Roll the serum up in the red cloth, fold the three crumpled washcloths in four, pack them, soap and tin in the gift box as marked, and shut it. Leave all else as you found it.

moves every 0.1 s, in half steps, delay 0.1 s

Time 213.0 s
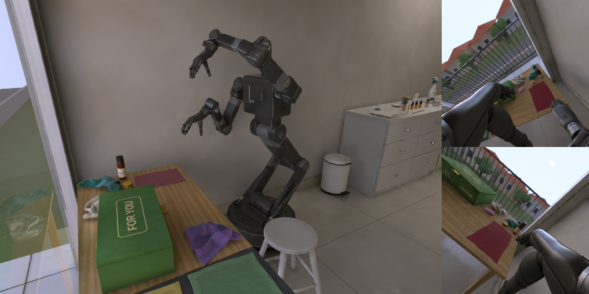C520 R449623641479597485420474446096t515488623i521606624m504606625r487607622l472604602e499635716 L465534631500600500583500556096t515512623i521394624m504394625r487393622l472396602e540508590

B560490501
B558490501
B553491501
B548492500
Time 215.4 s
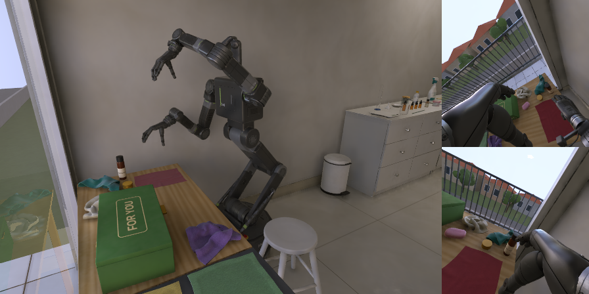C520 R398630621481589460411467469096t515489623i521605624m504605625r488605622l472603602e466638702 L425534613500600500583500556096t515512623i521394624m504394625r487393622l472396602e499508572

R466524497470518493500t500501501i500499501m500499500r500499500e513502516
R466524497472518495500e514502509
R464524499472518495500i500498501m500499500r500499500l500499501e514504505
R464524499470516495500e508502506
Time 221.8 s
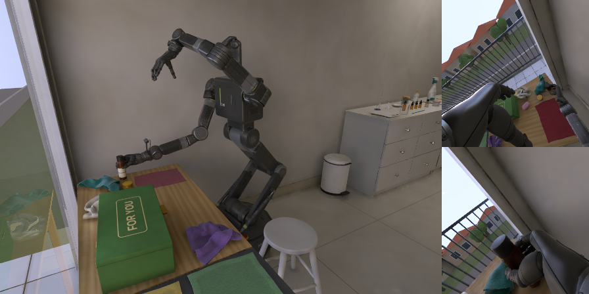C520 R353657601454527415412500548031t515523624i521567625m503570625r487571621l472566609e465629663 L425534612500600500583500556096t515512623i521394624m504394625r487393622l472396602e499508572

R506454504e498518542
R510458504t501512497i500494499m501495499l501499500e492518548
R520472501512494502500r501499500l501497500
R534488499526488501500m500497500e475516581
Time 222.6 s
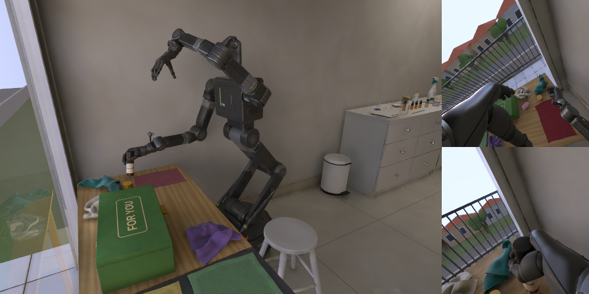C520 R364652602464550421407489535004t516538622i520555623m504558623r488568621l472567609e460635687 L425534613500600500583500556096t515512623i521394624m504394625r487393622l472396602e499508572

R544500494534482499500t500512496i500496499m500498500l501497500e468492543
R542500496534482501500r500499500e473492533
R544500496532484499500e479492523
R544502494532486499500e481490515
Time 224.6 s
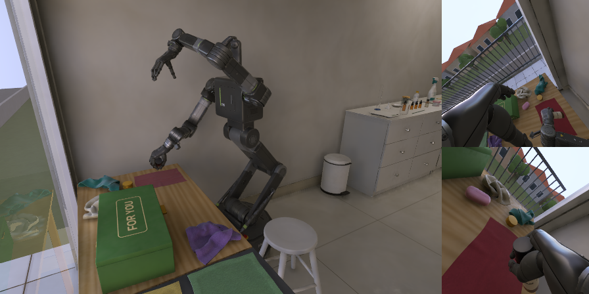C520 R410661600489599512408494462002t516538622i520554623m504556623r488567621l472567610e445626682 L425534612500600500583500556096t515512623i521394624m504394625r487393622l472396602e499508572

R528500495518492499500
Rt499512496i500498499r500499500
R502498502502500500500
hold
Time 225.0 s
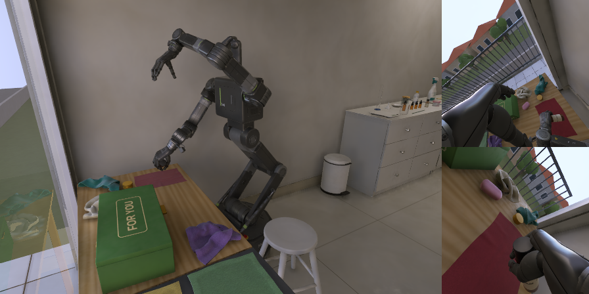C520 R414661599489597523410500457002t516538622i520554623m504556623r488567621l472567610e445625677 L425534612500600500583500556096t515512623i521394624m504394625r487393622l472396602e499508572

R500498500
R500506496504496502500
R500516492508490504500
R498522490508488506500
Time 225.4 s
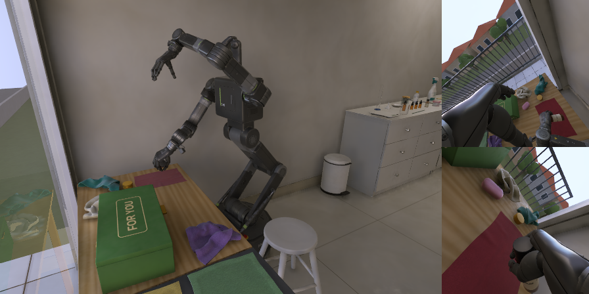C520 R414664599487596525411500454002t516538622i520554623m504556623r488567621l472567610e445625677 L425534612500600500583500556096t515512623i521394624m504394625r487393622l472396602e499508572

R498522490508490506500
R498522492508490506500
R498520492508490506500
R500516494
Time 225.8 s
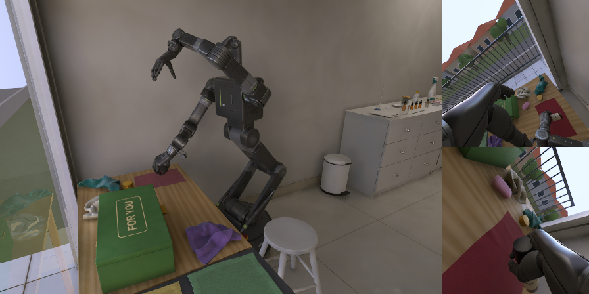C520 R413669597481594530415500447002t516538622i520554623m504556623r488567621l472567610e446625675 L425534612500600500583500556096t515512623i521394624m504394625r487393622l472396602e499508572

R502512498t498511496l500496499
R502512500
R502510500
hold
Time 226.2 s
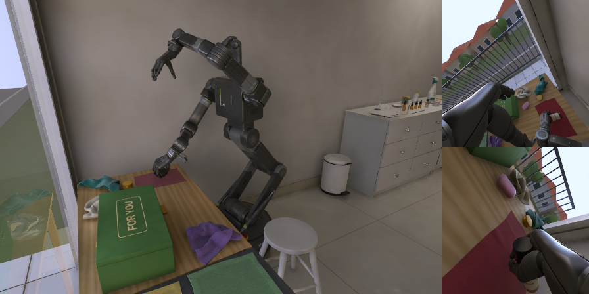C520 R413672596481593530415500447002t516538622i520554623m504556623r488567621l471567609e447625674 L425534612500600500583500556096t515512623i521394624m504394625r487393622l472396602e499508572

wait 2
R502498502t499506498i500499500l500498500
Rt501500500i500499500l500499500
Rt500499500i500501500m500501500r500501500l500501500
Rt500499500i500502500m500502500r500502500l500502500
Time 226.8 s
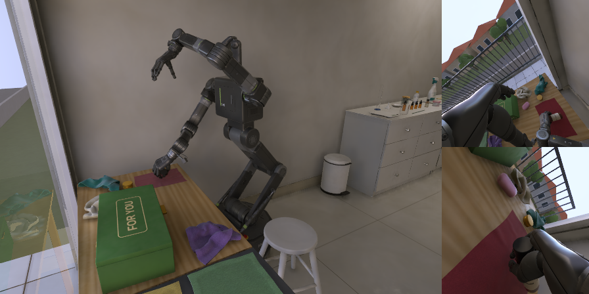C520 R413673597481593530415500447004t516536622i520554623m504556623r488567621l471568609e447625675 L425534612500600500583500556096t515512623i521394624m504394625r487393622l472396602e499508572

Rr500502500
Rm500502500
Rt499499499i500503500m500503500r500503500l500503500
Ri500503500
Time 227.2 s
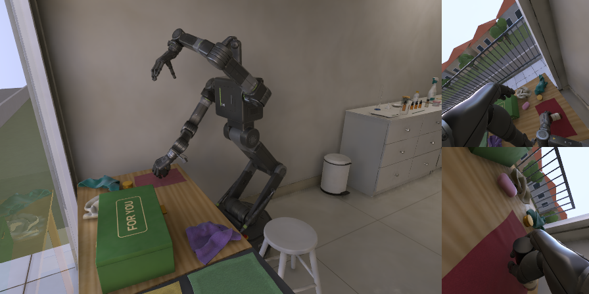C520 R413673597481593530415500447008t516535622i520557623m504558623r488569621l471570609e447625675 L425534612500600500583500556096t515512623i521394624m504394625r487393622l472396602e499508572

Rt499498500i500503500
Ri500501500l500499500
Rt499494501i500505501m500506500r500502500l500501500
Rt499491502i500507502m500508501l501500500
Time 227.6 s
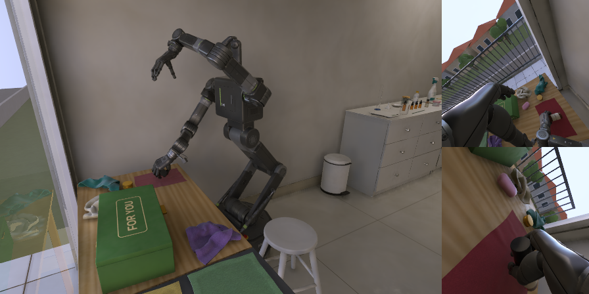C520 R413673597481593530415500447013t516533622i520560623m504562624r488572621l472572609e447625675 L425534612500600500583500556096t515512623i521394624m504394625r487393622l472396602e499508572

Rt499489502i500508502m500509502r500500501
Rt499490502m500506501r500498501
Rt500491501i501505501m500505501r500499500l500501500
Ri501504500m500501500r500499500
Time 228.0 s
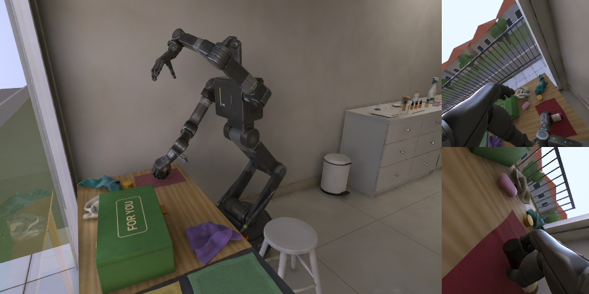C520 R413673597481593530415500447036t514520625i520569625m504572625r488572622l473572609e447625675 L425534612500600500583500556096t515512623i521394624m504394625r487393622l472396602e499508572

Rt500495500i501505500m500501500r500502500l500503500
Rt500498500m500499500
Rt500502500m500501500r500503500l500503500
Rt500504500l500502500
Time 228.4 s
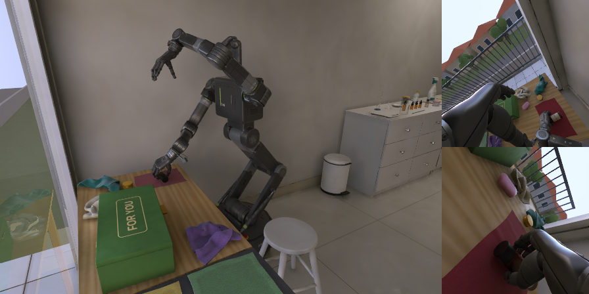C520 R413672597481593530415500447044t515514625i521574626m504573626r488573622l473575609e447625674 L425534612500600500583500556096t515512623i521394624m504394625r487393622l472396602e499508572

Rt500503500i499502500m500503500r500503500l500503500
hold
Rt500499500i500503500m500503500r500503500l500504500
hold
Rt500499499l500502500
hold
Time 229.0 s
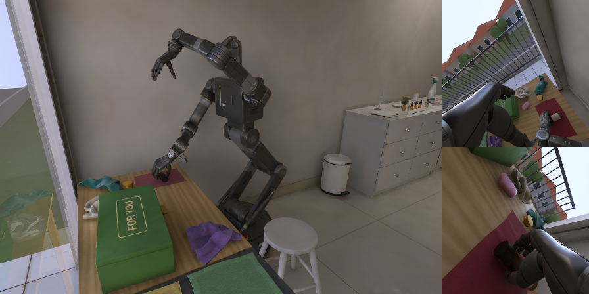C520 R413672597481593530415500447046t515516624i521577626m504577626r488578622l473580609e447625674 L425534612500600500583500556096t515512623i521394624m504394625r487393622l472396602e499508572

Rt500498500i500502500m500502500r500502500l500502500
hold
Rl500501500
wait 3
R502480500t500498500i500502500m500502500r500502500l500502500
R502462500m500503500r500503500
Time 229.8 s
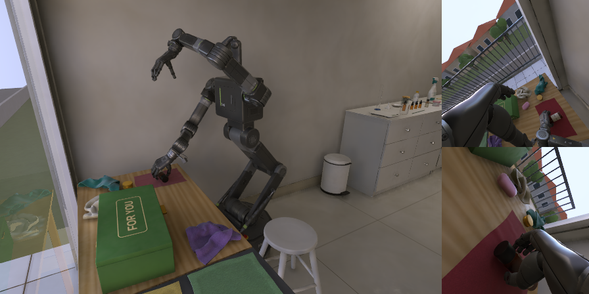C520 R413671597481593530415500447051t515514625i521579626m504579626r488580622l473582609e447625674 L425534612500600500583500556096t515512623i521394624m504394625r487393622l472396602e499508572

R500454500t500496500i500504500m500504500r500504500l500504500
R500454500t501498500i500502500m500502500r500502500l500502500e484488497
R502454500t501496500i500504500m500504500r500504500l500503500
R504458504500498498500t500499500i500501500m500501500r500501500l500500499 L502498500
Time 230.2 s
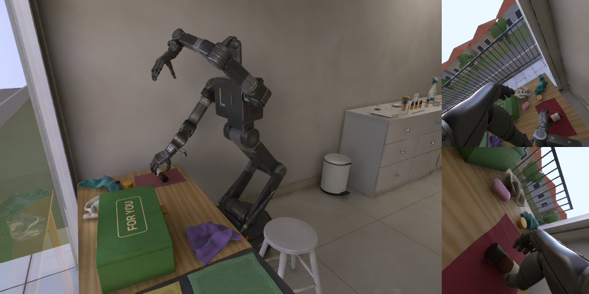C520 R413662596480593530415500447057t515511625i521583626m504583626r488583622l473586609e444623674 L425534612500600500583500556096t515512623i521394624m504394625r487393622l472396602e499508572

R511476522498488494500l500499500
R516494541492476490500t500503500i500498500m500497500r500497500
R518502553490472488500m500499500l500498500
R520502555489470486500t501509499i499495499m500497499r500495500l500496500
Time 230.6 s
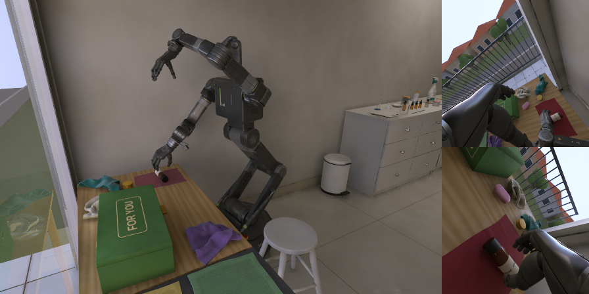C520 R415659603483596523424502435056t515511625i521583626m504582626r488583622l473585609e441625686 L425534612500600500583500556096t515512623i521394624m504394625r487393622l472396602e499508572

R520504551489470486500t500503500i500496500m500496500r500497500
R520504551489470486500t500504500i500497500m500497500r500496500l499496500
R520502551491470486500t499500500r500498500l500498500
R520502551489470486500t500504500i500496500m500495500r500496500l500496500
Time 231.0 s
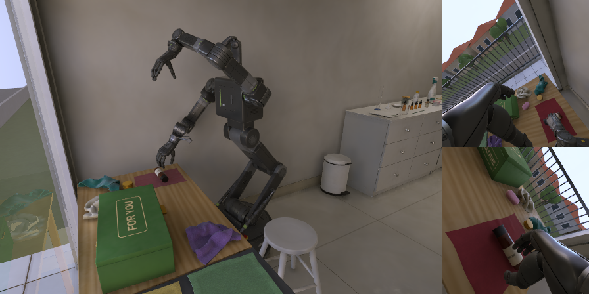C520 R419660614488599513441503420048t515516625i521579625m504579625r488578622l472580609e440624706 L425534612500600500583500556096t515512623i521394624m504394625r487393622l472396602e499508572

R520504551489472486500t500505500m500498500e489472588
R518504555489472486500t500501500i500498500m500498500r500498500l500498500
R490490502498506504500i500499500m500499500r500497500l500497500 L501494526 B500499498
Rt500504499i500497499m500497499r500497500
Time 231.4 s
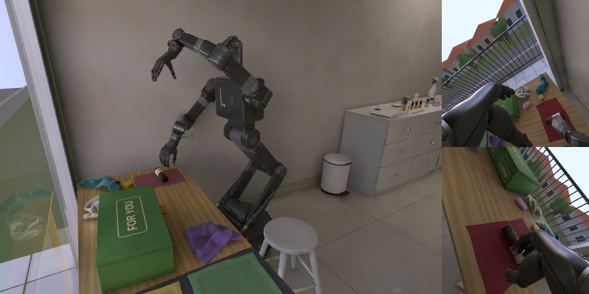C520 R423660615491599508449502414042t515519625i521576625m504576625r488575622l473577609e439623712 L426534610500600501582500557096t515512623i521394624m504394625r487393622l472396602e499507572

Rt500510498i500494499m500496499
Rt501513498i500493499m500496499
R492504506502502500500t501511498
R500496506498500500500t501507499i500495500m500497500e508508492
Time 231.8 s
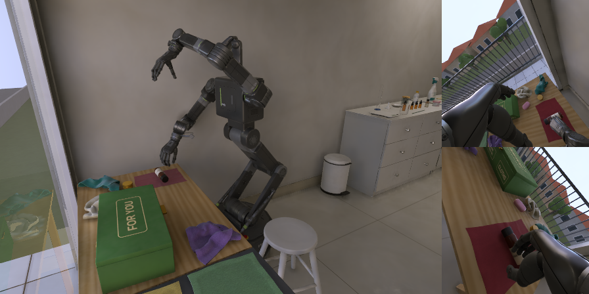C520 R423660615491599507448501414025t516530623i521569624m504572624r488573622l473575609e439623712 L426534611500600500583500556096t515512623i521394624m504394625r487393622l472396602e499507573

Rt500505499m500497500e520518491
hold
R500498506500500500500e538530491
R502498506
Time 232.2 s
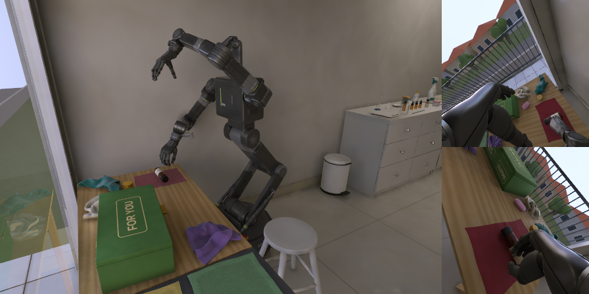C520 R423659615491599506448501414018t516535622i521566625m504569624r488573622l473575609e442625711 L425534612500600500583500556096t515512623i521394624m504394625r487393622l472396602e499508573

hold
hold
L504498494
Rt499486503i500507501m500503501 B500500500
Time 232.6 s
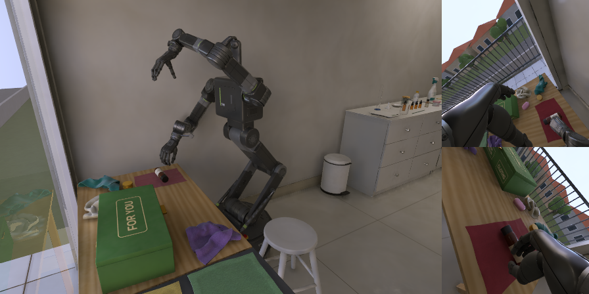C520 R423659615492599506449501414017t516535622i521565625m504569624r488573622l473575609e444627710 L425534613500600500583500556096t515512623i521394624m504394625r487393622l472396602e499508572

hold
hold
hold
Rt500499500e512508498
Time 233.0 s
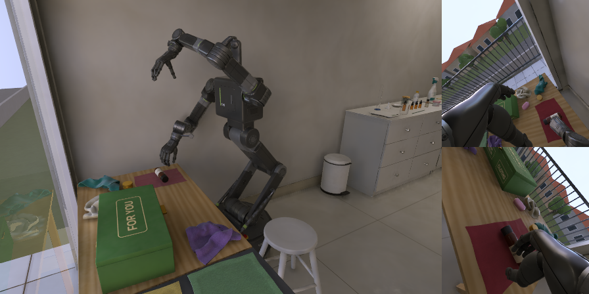C520 R423659616492599506448501414036t515522625i521572625m504572625r488573622l473575609e444627710 L425534613500600500583500556096t515512623i521394624m504394625r487393622l472396602e499508572

Re538524489
Re557536480
Re567538475
Re569536469
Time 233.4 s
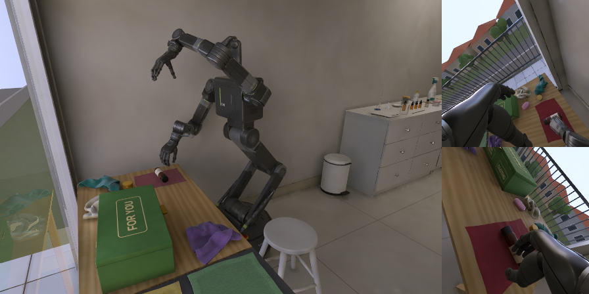C520 R423659615492599506449501414036t515522624i521572625m504572625r488573622l473575609e455633707 L425534613500600500583500556096t515512623i521394624m504394625r487393622l472396602e499508572

Re571532465
Re561524468
R502498500
hold
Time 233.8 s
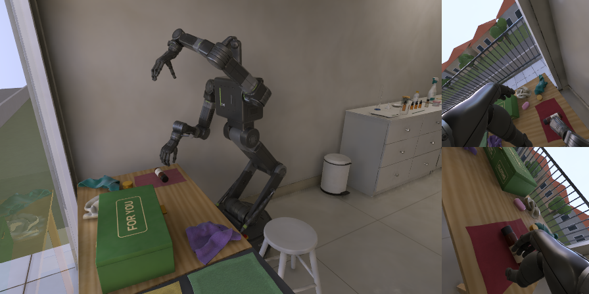C520 R423659615492599506449501414036t515522624i521572625m504572625r488573622l473575609e466638701 L425534613500600500583500556096t515512623i521394624m504394625r487393622l472396602e499508572

R500498500
hold
hold
Re512504492
Re529508481
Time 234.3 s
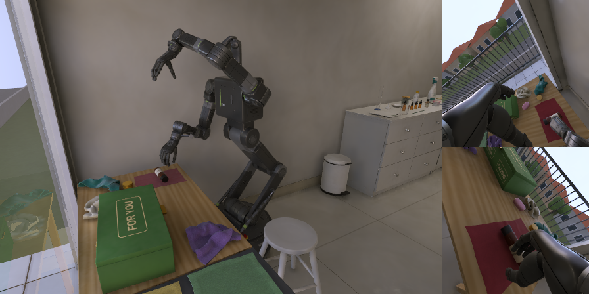C520 R423659616491599506449501414036t515522624i521572625m504572625r488573622l473575609e467638701 L425534613500600500583500556096t515512623i521394624m504394625r487393622l472396602e499508572

Re541510474
Re533508479
hold
hold
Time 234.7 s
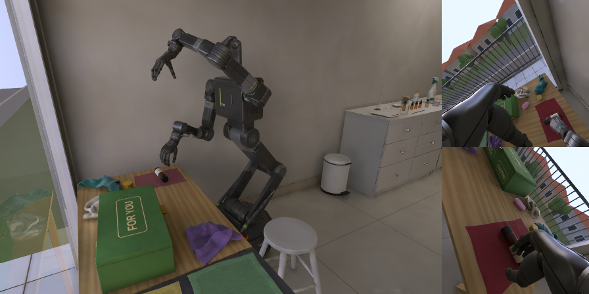C520 R423659615492599506449501414036t515522624i521572625m504572625r488573622l473575609e473640697 L425534613500600500583500556096t515512623i521394624m504394625r487393622l472396602e499508572

hold
R503508518498500498500e493498528
R503518536496500494500e488496557
R506522544496502492500e496496560
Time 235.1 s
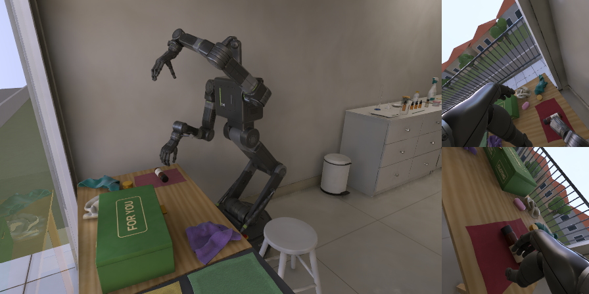C520 R424661618493600505449501414036t515522624i521572625m504572625r488573622l473575609e472640703 L425534613500600500583500556096t515512623i521394624m504394625r487393622l472396602e499508572

R506522542494502492500
R506522540494500492500
R504520538496500494500
R503512524498500496500
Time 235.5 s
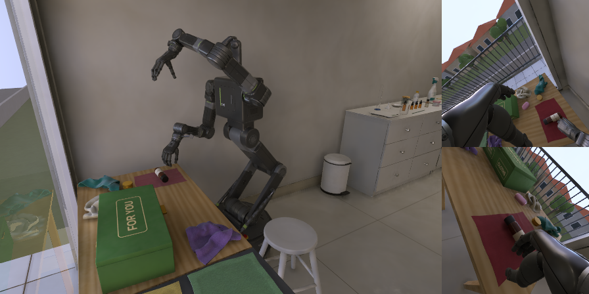C520 R425666627499600501448500415036t515522624i521572625m504572625r488573622l473575609e474639713 L425534613500600500583500556096t515512623i521394624m504394625r487393622l472396602e499508572

hold
R502498500
hold
hold
L502502502502502500500
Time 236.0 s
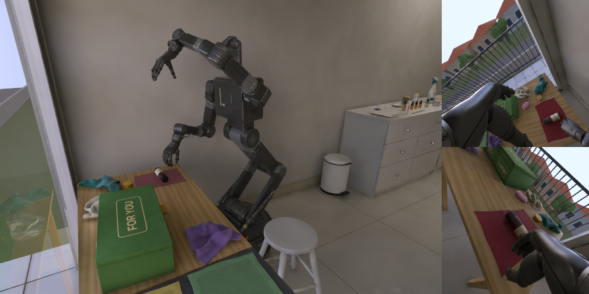C520 R425667629500600500448500415036t515522624i521572625m504572625r488573622l473575609e475639714 L425534613500600500583500556096t515512623i521394624m504394625r487393622l472396602e499508572

L498508506506502500500
L495516514514500501500
L493524522522500501500
L491532530532502501500e491524480
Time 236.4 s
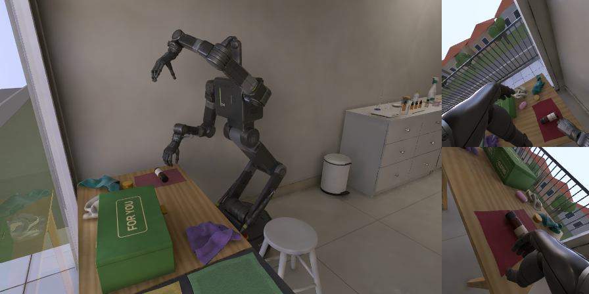C520 R425667629500600500448500415036t515522624i521572625m504572625r488573622l473575609e475639714 L424537616499600507583497556096t515512623i521394624m504394625r487393622l472396602e498511571

L490538540540502500500e491528478
L492542550548498498500e487538474
L494544558556496496500e483546473
L499540568564494491500e485554469
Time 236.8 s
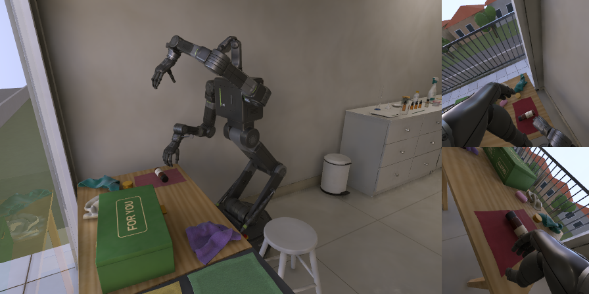C520 R425667629500600500448500415036t515522624i521572625m504572625r488573622l473575609e475639714 L422545627500593537583479552096t515512623i521394624m504394625r487393622l472396602e495518565

L503534572572492487500e483566467
L509524574579488483500e487570465
L513514574587484475500e489578464
L515500567593480468500e491584466
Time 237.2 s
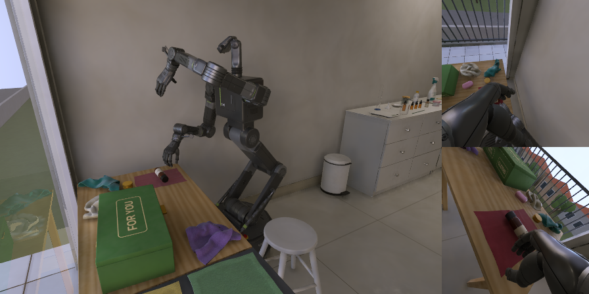C520 R425667629500600500448500415036t515522624i521572625m504572625r488573622l473575609e475639714 L422551645504560580575446537096t515512623i521394624m504394625r487393622l472396602e492533559

L514488555598476458500e495596468
L514476541602474450500e501600468
L509468520604474442500e507600472
L502462500607472434500e513606475
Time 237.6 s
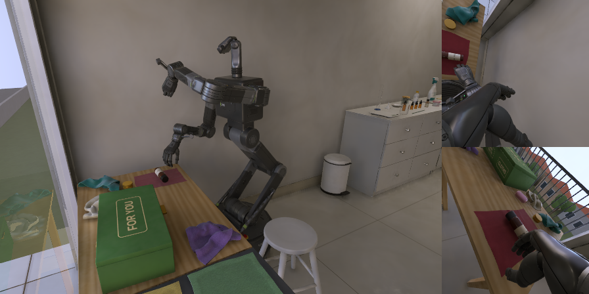C520 R425667629500600500448500415036t515522624i521572625m504572625r488573622l473575609e475638714 L424545657495491599548412494096t515512623i521394624m504394625r487393622l472396602e492553552

R502500500 L493470474609474426500e519614479
L484476453611476420500e527614483
L477494431613478413500
L473514415615482411500
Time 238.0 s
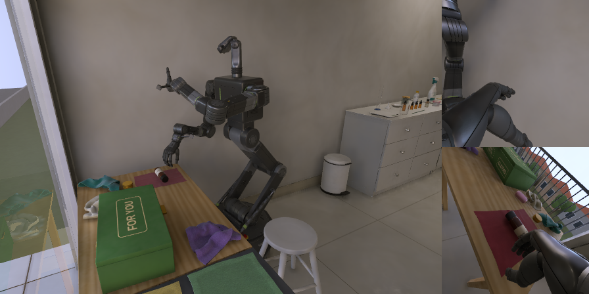C520 R425667629500600500448500415036t515522624i521572625m504572625r488573622l473575609e475639714 L421538651461439569511423437096t515512623i521394624m504394625r487393622l472396602e495570549

L472540401617484409500
L474566397615484411500
L482594397615484411500e562602510
L494616402613482413500e569592511
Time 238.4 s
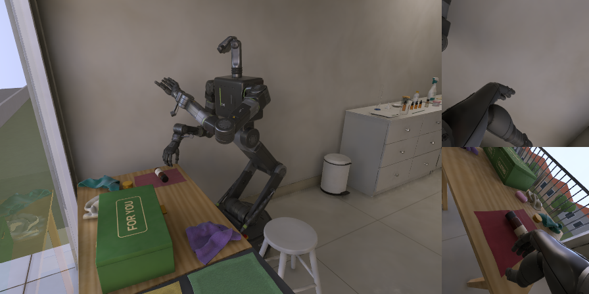C520 R425667629500600500448500415036t515522624i521572625m504572625r488573622l473575609e475639714 L412549625410457501495509401096t515512623i521394624m504394625r487393622l472396602e509598549

L506634410611480418500e573584517
L519648419607476422500e573578521
L525658421597468424500
L527664419577462425500e563558526
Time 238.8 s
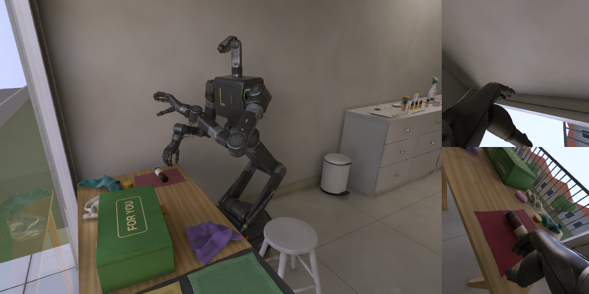C520 R425667629500600500448500415036t515522624i521572625m504572625r488573622l473575609e475639714 L414581605406527478535571439096t515512623i521394624m504394625r487393622l472396602e524615553

L527658419553464428500e551544524
L529646427535470433500e537534523
L534630441522480437500e527526521
L538614456516488441500e521522519
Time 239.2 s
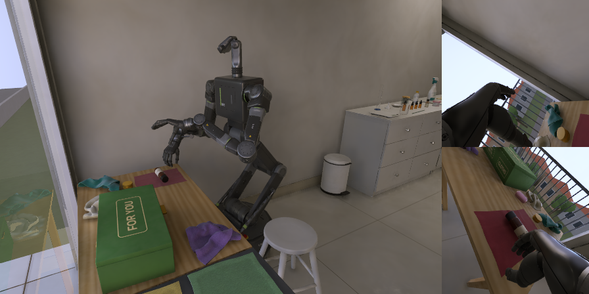C520 R425667629500600500448500415036t515522624i521572625m504572625r488573622l473575609e475639714 L422616589439576478579557478096t515512623i521394624m504394625r487393622l472396602e533623558

L543600468514494447500e519518517
L547586480514500453500e517516515
L550574488514502457500e517514513
L548560494515504463500e513512514
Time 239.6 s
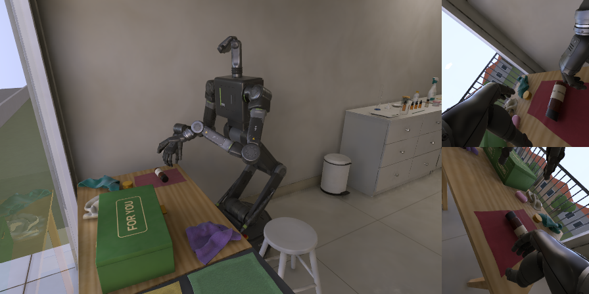C520 R425667629500600500448500415036t515522624i521572625m504572625r488573622l473575609e475639714 L433638584473595486596525485096t515512623i521394624m504394625r487393622l472396602e538626561

L542548498513506469500e512510512
L538540502513506473500e510508510
L532530503511506480500e508506508
L524520503507506486500e506504506
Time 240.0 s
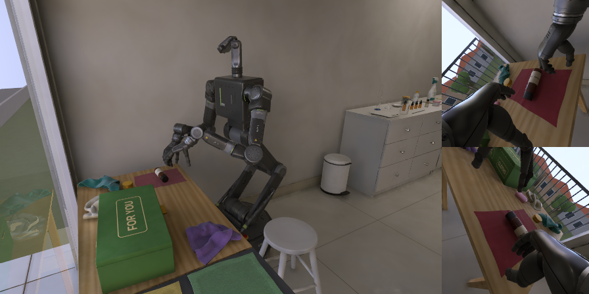C520 R425667629500600500448500415036t515522624i521572625m504572625r488573622l473575609e475639714 L442648584494600497598505483096t515512623i521394624m504394625r487393622l472396602e540628563

L516512501506504490500e504502504
L510506502e502502502
hold
hold
